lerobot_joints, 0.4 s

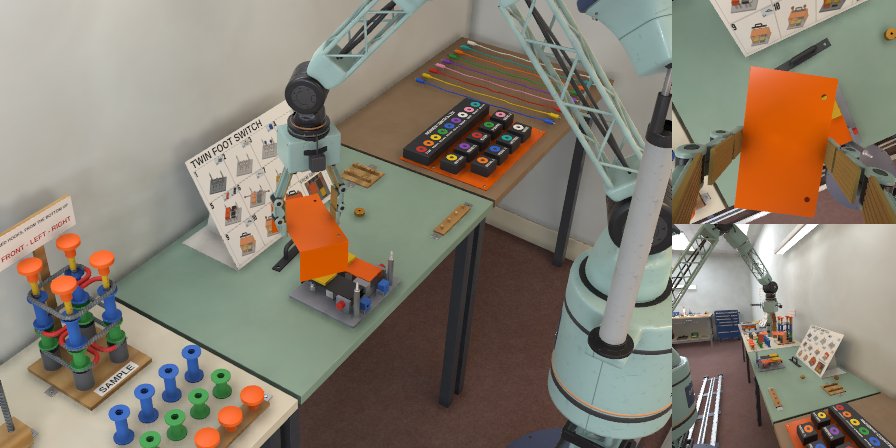R joints -24 30 110 -1 39 57, 674 285 230, 1 0 -100, -54 -84 0, 112. Torso joints 154. Base. Camera -326 1623 1443, 46 -66 -59, -82 -57 1
{"j1.pos": -24.1, "j2.pos": 30.2, "j3.pos": 109.9, "j4.pos": -0.6, "j5.pos": 39.4, "j6.pos": 57.2, "grip.pos": 64, "t1.pos": 153.8, "forward.pos": 0.0, "left.pos": 0.0, "turn_left.pos": 0.0}

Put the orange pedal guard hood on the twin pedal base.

{"j1.pos": -23.3, "j2.pos": 28.5, "j3.pos": 114.5, "j4.pos": -0.8, "j5.pos": 36.8, "j6.pos": 73.6, "grip.pos": 58, "t1.pos": 153.9, "forward.pos": 0.0, "left.pos": 0.1, "turn_left.pos": 0.0}
